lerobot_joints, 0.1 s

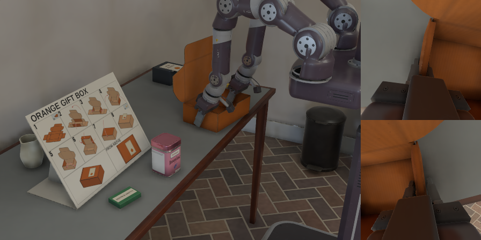R joints -16 39 53 83 25 -17 -2, 448 -104 810, 37 -2 -93, -12 -99 -3, 32. L joints -10 60 18 101 1 -22 0, 481 119 801, 39 -6 -92, -15 -99 0, 14. Torso joints 776. Base. Camera -266 1573 1579, 45 -78 -43, -87 -50 0
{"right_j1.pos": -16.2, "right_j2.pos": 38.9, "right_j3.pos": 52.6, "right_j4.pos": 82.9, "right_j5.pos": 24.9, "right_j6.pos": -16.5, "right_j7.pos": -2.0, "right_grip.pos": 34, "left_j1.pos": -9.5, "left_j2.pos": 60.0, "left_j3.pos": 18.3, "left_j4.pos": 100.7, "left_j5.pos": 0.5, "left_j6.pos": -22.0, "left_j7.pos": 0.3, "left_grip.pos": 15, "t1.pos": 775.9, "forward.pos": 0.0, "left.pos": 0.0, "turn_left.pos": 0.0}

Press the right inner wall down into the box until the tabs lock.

{"right_j1.pos": -17.4, "right_j2.pos": 38.3, "right_j3.pos": 53.8, "right_j4.pos": 84.6, "right_j5.pos": 27.0, "right_j6.pos": -22.2, "right_j7.pos": -2.6, "right_grip.pos": 5, "left_j1.pos": -9.3, "left_j2.pos": 61.6, "left_j3.pos": 19.2, "left_j4.pos": 99.8, "left_j5.pos": 0.5, "left_j6.pos": -25.4, "left_j7.pos": 0.3, "left_grip.pos": 11, "t1.pos": 775.0, "forward.pos": 0.1, "left.pos": -0.1, "turn_left.pos": 0.0}
